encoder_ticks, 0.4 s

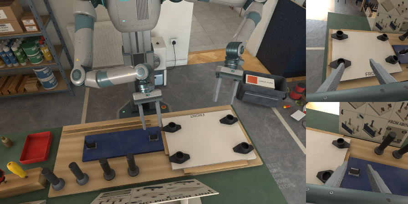R joints 47 13 -64 102 17 -93 -118, 664 14 989, 58 5 -81, 9 -100 0, 64. L joints 58 78 -85 118 51 -32 -119, 576 393 1006, 58 -28 -76, -3 -94 33, 84. Torso joints 874. Base. Camera 1227 -32 1749, -68 7 -73, 13 99 -3
2587,2191,1315,3206,2243,991,700,64,2704,2939,1082,3386,2625,1682,688,84,874,0,0,2048

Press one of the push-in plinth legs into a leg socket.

2639,2282,1364,3147,2326,1108,599,64,2713,2988,1087,3427,2828,1816,644,84,874,0,0,2048
